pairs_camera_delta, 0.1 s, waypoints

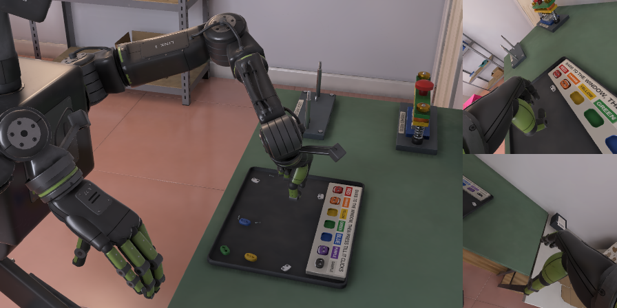R -154 154 861, 0 86 51, 94 17 -28, 96, tips 15 -12 123, 21 106 124, 4 106 125, -13 107 122, -28 104 102. L 141 82 1334, 2 84 53, -33 51 -79, 10, tips 17 -29 107, 18 -65 108, 6 -44 74, -10 -41 66, -22 -39 60. Base. Camera 789, 0 -86 -52

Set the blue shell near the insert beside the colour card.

R: position x=+0 y=+0 z=+0 rotation rx=+0.1 ry=+0.0 rz=+0.2 | L: position x=-120 y=+44 z=-46 rotation rx=-0.3 ry=+6.8 rz=+4.7 grip=+1 thumb thumb_x=+1 thumb_y=+0 thumb_z=+0 index index_x=+1 index_y=+0 index_z=+1 middle middle_x=+0 middle_y=+0 middle_z=-1 ring ring_x=+0 ring_y=+0 ring_z=-1 little little_x=+0 little_y=-1 little_z=-1 | base forward=+0 left=+0 turn_left=+0.0
